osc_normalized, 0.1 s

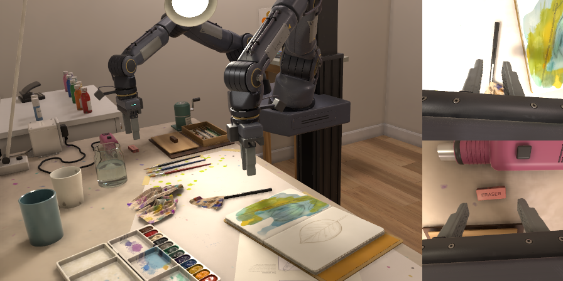R 609 31 61, 0 0 -100, 8 -100 0, 72. L 443 529 71, -1 0 -100, 19 98 0, 28. Base. Camera 888 1384 482, -36 -87 -33, -91 40 -8

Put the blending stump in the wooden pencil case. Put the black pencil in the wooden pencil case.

[0.005, 0.005, -0.037, 0.000, 0.000, 0.000, -0.32, 0.026, -0.004, -0.032, 0.000, 0.000, 0.000, 0.50, 0.000, 0.000, 0.000]
